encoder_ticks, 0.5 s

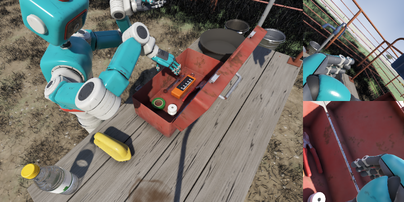R joints 130 39 -90 102 -104 88 -101, 427 -98 218, 11 9 -99, 96 -26 9, 57, tips 10 -1 82, 14 65 83, 3 66 83, -8 66 80, -19 66 69. L joints 77 29 -17 129 15 -90 129, 423 132 355, 78 -61 17, -62 -78 7, 63, tips 10 8 81, 14 -69 82, 3 -70 83, -8 -70 80, -19 -69 68. Torso joints 157. Camera 356 -503 585, 1 60 -80, 100 -8 -5
3532,2492,1025,3212,860,3052,901,57,10,-1,82,14,65,83,3,66,83,-8,66,80,-19,66,69,2922,2378,1859,3516,2224,1028,3518,63,10,8,81,14,-69,82,3,-70,83,-8,-70,80,-19,-69,68,157

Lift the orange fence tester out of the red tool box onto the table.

3395,2174,976,2807,767,2983,1082,60,10,-4,82,14,66,82,3,67,83,-8,66,80,-19,66,69,2922,2378,1860,3517,2225,1027,3518,63,10,8,81,14,-69,82,3,-70,83,-8,-70,80,-19,-69,68,157
